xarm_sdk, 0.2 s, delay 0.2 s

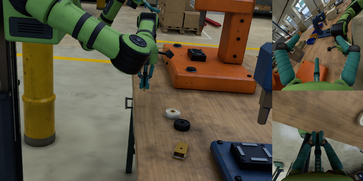R 408 4 58, 4 2 -100, 80 -60 2, 10. L 420 144 348, 48 -88 -7, -88 -47 -10, 102. Camera 312 -1116 481, 6 93 -37, 100 -3 9
right.set_servo_cartesian([408.3, 4.3, 57.6, 178.8, -2.4, 53.1])
right.set_gripper_position(83)
left.set_servo_cartesian([419.6, 144.0, 348.4, -124.2, -83.0, -117.5])
left.set_gripper_position(850)

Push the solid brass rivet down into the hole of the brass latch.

right.set_servo_cartesian([439.1, -98.7, 85.3, 166.8, -17.5, 54.7])
right.set_gripper_position(61)
left.set_servo_cartesian([419.4, 143.0, 348.6, -124.5, -82.9, -117.1])
